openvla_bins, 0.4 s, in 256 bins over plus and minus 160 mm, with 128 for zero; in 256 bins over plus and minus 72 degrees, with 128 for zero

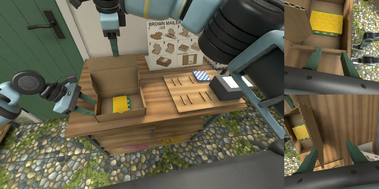R -101 -183 415, -6 47 88, -18 -87 46, 69. L -213 55 473, 59 45 67, 10 78 -61, 47. Base. Head -10 50. Camera 473, 0 -64 -77

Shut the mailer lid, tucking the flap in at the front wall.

129 133 126 128 128 128 161 128 128 128 128 128 128 111 128 128 128 128 128
